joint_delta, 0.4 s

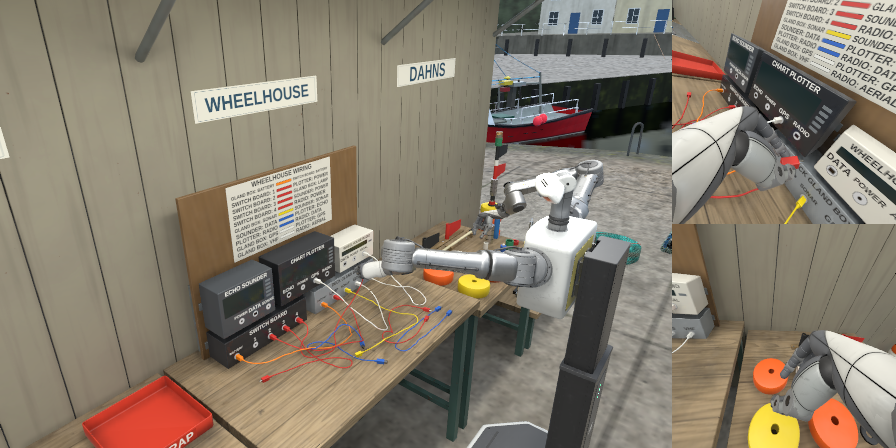R joints 116 110 -124 131 -117 40 -89, 486 -359 250, 18 39 -90, 90 -43 0, 16, tips 15 28 134, 16 73 135, 7 47 80, -11 44 71. L joints 85 60 -94 108 -160 72 -4, 745 219 219, 77 -39 -50, -46 -89 0, 3, tips 16 -37 134, 17 -62 135, 8 -49 67, -11 -47 59. Torso joints 784. Base. Camera -358 1620 1168, 61 -69 -38, -76 -65 -3

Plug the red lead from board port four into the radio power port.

R502495502505496507510499t500499500i500500500m500500500r500500499 L498504500500499495501498t499481493i503518493m500499500r500500501 B498458500
